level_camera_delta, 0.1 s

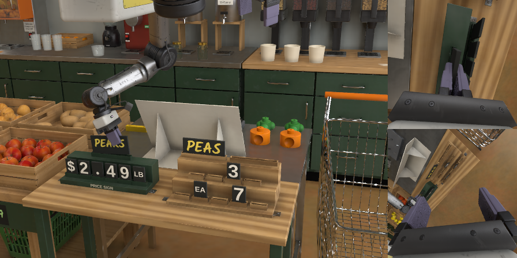R 160 121 1206, 7 96 27, 52 19 -83, 94. L -293 586 1540, 40 91 -13, -31 0 -95, 6. Camera 741, -1 34 94, 100 3 0

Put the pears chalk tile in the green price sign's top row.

R500500500 L500506500501500503494
